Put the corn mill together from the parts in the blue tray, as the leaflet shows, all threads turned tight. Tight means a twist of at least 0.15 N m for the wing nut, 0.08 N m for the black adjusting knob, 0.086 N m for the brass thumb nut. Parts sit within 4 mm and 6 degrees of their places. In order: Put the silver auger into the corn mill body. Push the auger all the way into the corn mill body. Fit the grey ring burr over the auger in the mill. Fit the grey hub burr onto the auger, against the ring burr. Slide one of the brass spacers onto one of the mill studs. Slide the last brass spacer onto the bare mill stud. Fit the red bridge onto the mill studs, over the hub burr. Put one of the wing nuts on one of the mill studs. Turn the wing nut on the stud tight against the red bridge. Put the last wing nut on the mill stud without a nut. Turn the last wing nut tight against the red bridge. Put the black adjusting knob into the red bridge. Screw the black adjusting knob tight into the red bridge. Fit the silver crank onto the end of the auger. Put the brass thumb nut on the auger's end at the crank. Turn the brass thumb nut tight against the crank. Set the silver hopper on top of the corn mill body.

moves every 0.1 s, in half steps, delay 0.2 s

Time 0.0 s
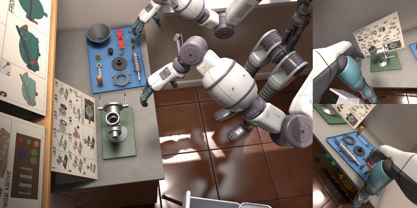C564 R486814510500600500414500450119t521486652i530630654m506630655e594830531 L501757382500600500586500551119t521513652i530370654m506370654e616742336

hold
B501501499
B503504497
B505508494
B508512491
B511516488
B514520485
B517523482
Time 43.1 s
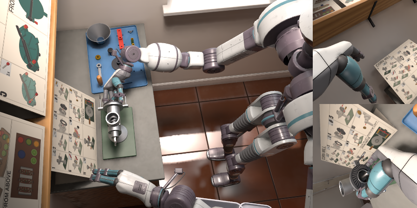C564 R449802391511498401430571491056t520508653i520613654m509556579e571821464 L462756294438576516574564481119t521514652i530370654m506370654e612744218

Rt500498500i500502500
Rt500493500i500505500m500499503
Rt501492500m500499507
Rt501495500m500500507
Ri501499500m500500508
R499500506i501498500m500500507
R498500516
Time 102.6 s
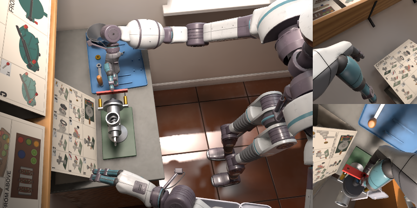C564 R447801410513511401499599511004t522542652i524578654m509556578e549797487 L462756294438576516574564481119t521514652i530370654m506370654e612744218

hold
hold
hold
hold
hold
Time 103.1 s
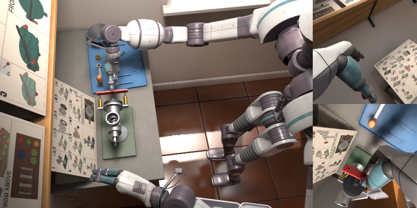C564 R447801410513511402499599511004t522542652i524578654m509556578e549797487 L462756294438576516574564481119t521514652i530370654m506370654e612744218

hold
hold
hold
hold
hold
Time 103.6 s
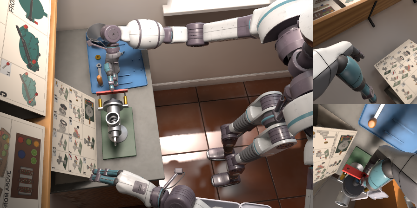C564 R447801410513511402499599511004t522542652i524578654m509556578e549797487 L462756294438576516574564481119t521514652i530370654m506370654e612744218

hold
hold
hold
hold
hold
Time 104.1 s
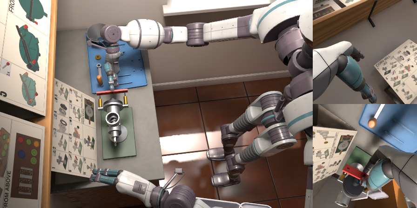C564 R447801410513511402499599511004t522542652i524578654m509556578e549797487 L462756294438576516574564481119t521514652i530370654m506370654e612744218

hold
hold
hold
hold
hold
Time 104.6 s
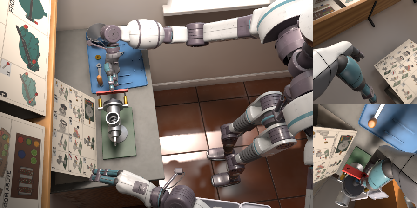C564 R447801410513511402499599511004t522542652i524578654m509556578e549797487 L462756294438576516574564481119t521514652i530370654m506370654e612744218

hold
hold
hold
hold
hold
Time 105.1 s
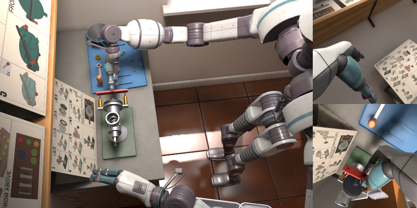C564 R447801410513511402499599511004t522542652i524578654m509556578e549797487 L462756294438576516574564481119t521514652i530370654m506370654e612744218

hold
R502500498500500498500
R501500494499500496500
R503500492497500492500
R503500490497500492500
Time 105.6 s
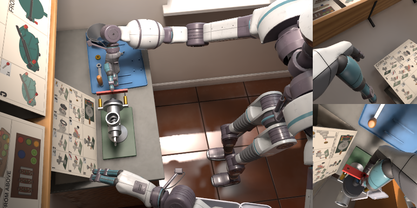C564 R447801410513511401500599511004t522542652i524578654m509556578e549797487 L462756294438576516574564481119t521514652i530370654m506370654e612744218

R503500490
R503498490
R503500490
R503500490
R500500488
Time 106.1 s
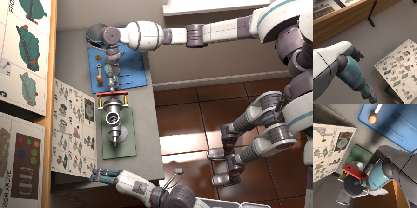C564 R447801407514509401503599510004t522542652i524578654m509556578e548797485 L462756294438576516574564481119t521514652i530370654m506370654e612744218

R500498488
R500500500
R500500500
hold
R500498498
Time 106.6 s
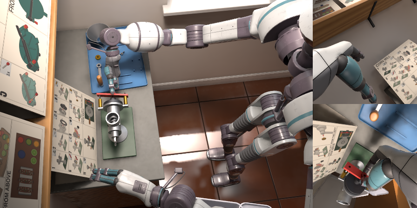C564 R448801406514509401503599510004t522542652i524578654m509556578e548798484 L462756294438576516574564481119t521514652i530370654m506370654e612744218

hold
hold
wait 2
R500498498500502498500
R499498496
R501498492
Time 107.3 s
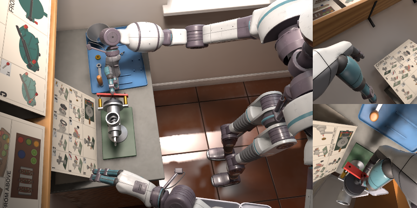C564 R448801406513509401504599510004t522542652i524578654m509556578e548798484 L462756294438576516574564481119t521514652i530370654m506370654e612744218

R500500488
R502500484
R500498500
R500500500
hold
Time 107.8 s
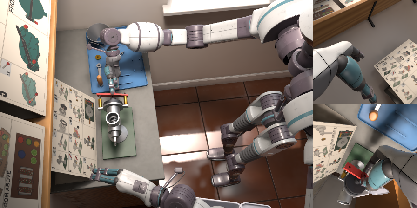C564 R448801406513509401505599509004t522542652i524578654m509556578e548798484 L462756295438576516574564481119t521514652i530370654m506370654e612744218

hold
hold
hold
hold
hold
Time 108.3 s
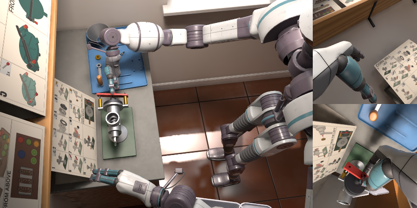C564 R448801406513509401504599509004t522542652i524578654m509556578e548798484 L462756294438576516574564481119t521514652i530370654m506370654e612744218

R499500496498498502500
R501500494
R503500490
R502498486
R500500498
hold
Rt504522492i504476492
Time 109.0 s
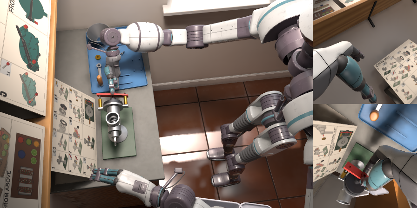C564 R448801406513508401503600509004t522542652i524578654m509556578e548798484 L462756295438576516574564481119t521514652i530370654m506370654e612744218

hold
hold
hold
hold
R502498498
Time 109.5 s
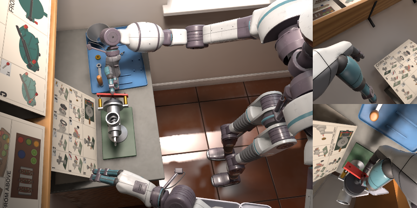C564 R448801406514508401503600509004t523543652i524579654m509556578e548798484 L462756294438576516574564481119t521514652i530370654m506370654e612744218

R502498498502500500500
R503498495
R503498492
R502498488
R502498488
R500500500
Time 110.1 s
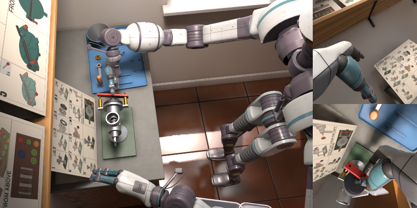C564 R448801406513509401504599510004t523543652i524579654m509556578e548798484 L462756294438576516574564481119t521514652i530370654m506370654e612744218

hold
hold
hold
hold
Ri503475491
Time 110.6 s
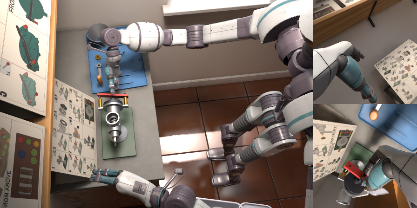C564 R448801406514509401504599510004t523543652i524579655m509556578e548798484 L462756294438576516574564481119t521514652i530370654m506370654e612744218

R500498498500498500500
R498498500500492502500
R495498505500486502500
R493498509499480504500
R493498509499478504500e472472500
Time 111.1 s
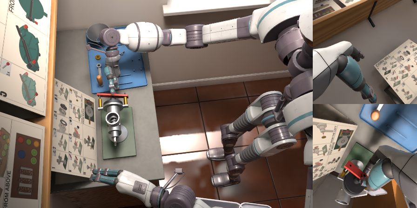C564 R448801406519510402502599510004t523543652i523579654m509556578e546796484 L462756294438576516574564481119t521514652i530370654m506370654e612744218

R493498509501478506500e469462511
R495498507501482504500e474464514
R496498501500490502500
R499500494500496502500
R502498488t502521493
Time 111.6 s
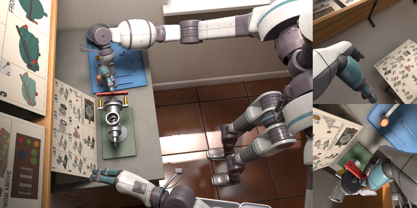C564 R447801408534510407497599510004t524543652i523579654m509556578e540789485 L462756294438577516574564481119t521514652i530370654m506370654e612744218

R502498488
R502500488
R502500488
R500500500
hold
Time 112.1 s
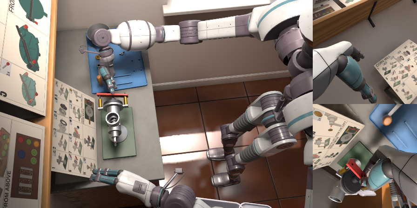C564 R447801406534511407496599510004t523543652i523579654m509556578e540789484 L462756295438576516574564481119t521514652i530370654m506370654e612744218

hold
hold
hold
hold
R500498498
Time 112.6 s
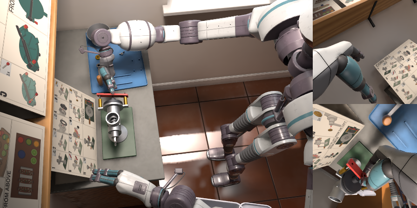C564 R447801406534511407496599510004t523543652i523579654m509556578e540789484 L462756294438576516574564481119t521514652i530370654m506370654e612744218

hold
R501498496
R503498492
R502500488t501521493i504474491
R502500484
R500498500
hold
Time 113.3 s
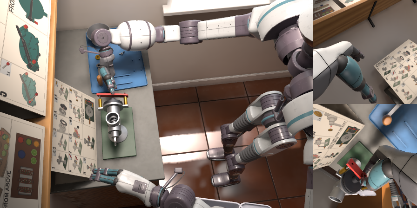C564 R447801406534511407496599510004t522543652i523579654m509556578e540789484 L462756295438576516574564481119t521514652i530370654m506370654e611744218

hold
R502500498
hold
hold
hold
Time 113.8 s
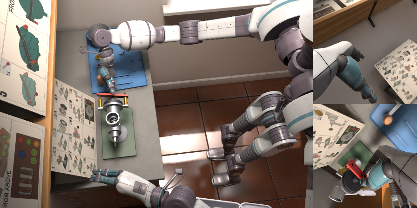C564 R447801406534511407496599510004t522542653i523578654m509556578e540789484 L462756294438576516574564481119t521514652i530370654m506370654e612744218

R500500500500498498500
R502502498
R501502494
R501502492
R503500490
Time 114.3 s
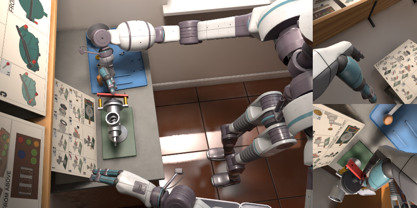C564 R447801405535510407497599509005t521542653i523577654m509556578e539789484 L462756294438576516574564481119t521514652i530370654m506370654e612744218

R500500500
hold
Rt503523492i504476491
hold
hold
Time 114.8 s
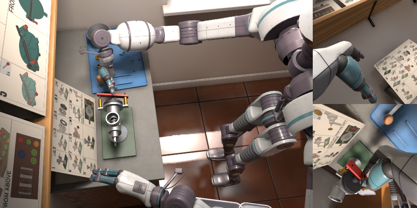C564 R447801405535510407497599509005t521541653i524577654m509556578e539789484 L462756294438576516574564481119t521514652i530370654m506370654e612744218

hold
R502500498
R502500498500500502500
R502498498
R501498496
R503498492500502500500
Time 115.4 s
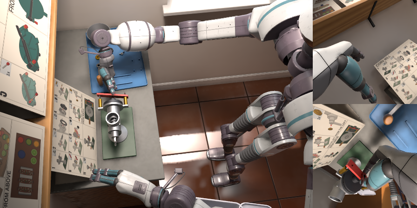C564 R447801405535510407496599509005t521541653i524577654m509556578e539789484 L462756294438576516574564481119t521514652i530370654m506370654e612744218

R502498488
R500498500500500500500
R500498500
hold
hold
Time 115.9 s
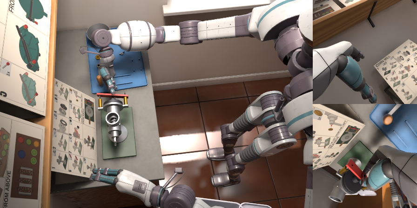C564 R447801406534510407496599510004t521542653i523577654m509556578e540789484 L462756294438576516574564481119t521514652i530370654m506370654e612744218

hold
hold
R500500498498498500500
R500500500498496500500
R498500502498494500500
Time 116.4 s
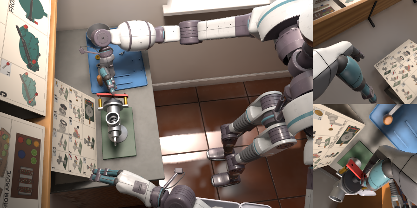C564 R447801405535510407496599509004t521542653i523577654m509556578e539789484 L462756294438576516574564481119t521514652i530370654m506370654e612744218

R496498503498492500500
R497498505496490501500
R497500505496490501500e486482504
R497502507496490501500
R497500507496492501500e487478508
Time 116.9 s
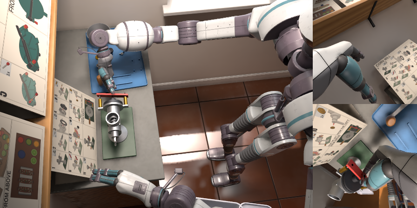C564 R447801406541508409495600506004t522542653i523577654m509556578e537787483 L462756294438576516574564481119t521514652i530370654m506370654e612744218

R499500504498492500500
R499498504t504523492
R500500500500498500500
hold
hold
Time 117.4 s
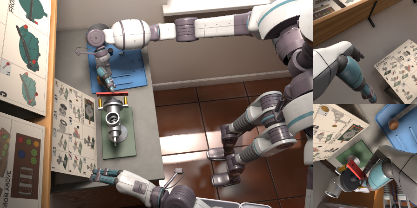C564 R447801407547506412494600504005t522541653i523577654m509556578e534783483 L462756294438577516574564481119t521514652i530370654m506370654e612744218

R500500500
hold
R500500500498498500500
R500500498e495490505
R499500496498496498500e491484507
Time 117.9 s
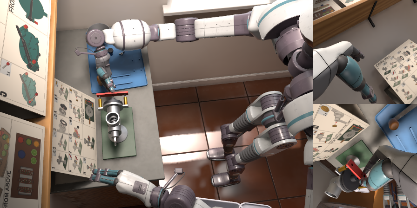C564 R447801407547506412494600504005t522541653i524577654m509556578e534783483 L462756294438576516574564481119t521514652i530370654m506370654e612744218

R499500496498494498500e489482506
hold
R500498498
R500498498500498500500
hold
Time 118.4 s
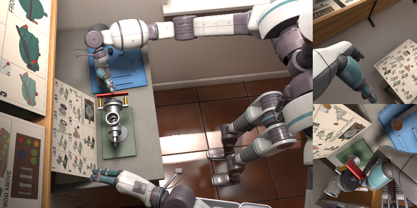C564 R447801406550505413494600502005t522541653i524577654m509556578e532780484 L462756294438576516574564481119t521514652i530370654m506370654e612744218

R500500500
hold
hold
hold
hold
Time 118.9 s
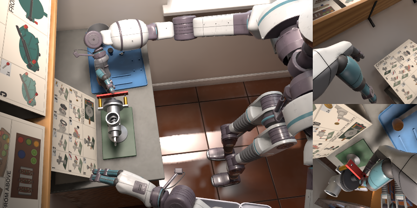C564 R447801406551505414494600502005t522541653i524577654m509556578e532780484 L462756294438576516574564481119t521514652i530370654m506370654e612744218

hold
hold
hold
hold
hold
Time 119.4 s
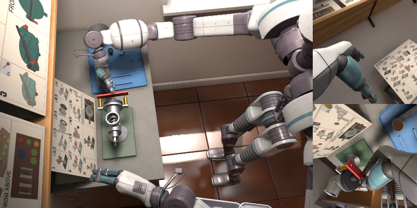C564 R447801406551505414494600502005t522541653i524577654m509556578e532780484 L462756294438576516574564481119t521514652i530370654m506370654e612744218

R501498496
R501498494500502500500
R503500492
R503500490500502500500
R502498488500502500500
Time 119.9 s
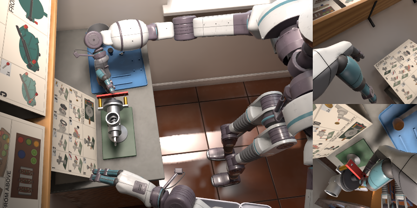C564 R447801405550505413494600502005t522541653i524577654m509556578e532781484 L462756294438576516574564481119t521514652i530370654m506370654e612744218

R502498488500504500500
R503498490
R500498500500500500500
hold
R500500500500500500500
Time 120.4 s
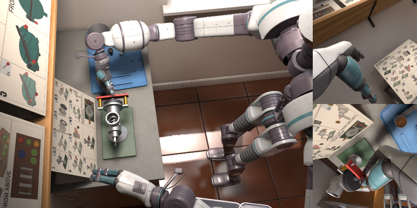C564 R447801404548505413494600502005t522541653i524577654m509556578e533782484 L462756294438576516574564481119t521514652i530370654m506370654e612744218

hold
hold
hold
hold
hold
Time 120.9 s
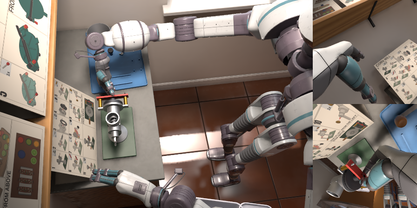C564 R447801403548505413494600502005t522541653i524577654m509556578e533782484 L462756294438576516574564481119t521514652i530370654m506370654e612744218

R502498498
R501498494
R501500494
R501500492
R501500492
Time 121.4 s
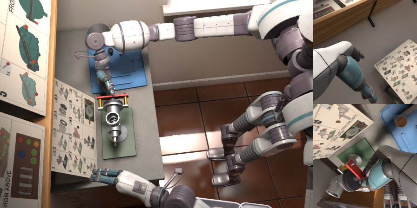C564 R447801403548505413494600502005t522541653i524577654m509556578e533782483 L462756294438576516574564481119t521514652i530370654m506370654e612744218

R500500500
hold
hold
hold
hold
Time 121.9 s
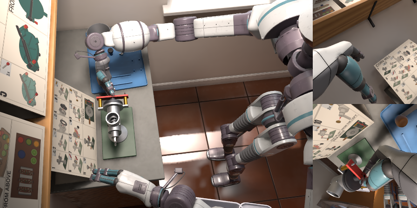C564 R447801403548505413494600502005t522541653i524577654m509556578e533782483 L462756294438576516574564481119t521514652i530370654m506370654e612744218

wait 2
R500498498
hold
R499498496500498500500
R501498494500494502500
R499498494500494502500
R499498492500494500500
hold
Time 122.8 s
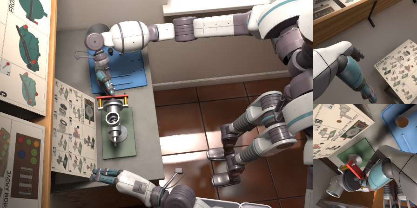C564 R447801403551506414493600502004t522542653i523577654m509556578e532781482 L462756294438576516574564481119t521514652i530370654m506370654e612744218

R500498498500500500500
R502500498
R502500498500500500500
hold
hold
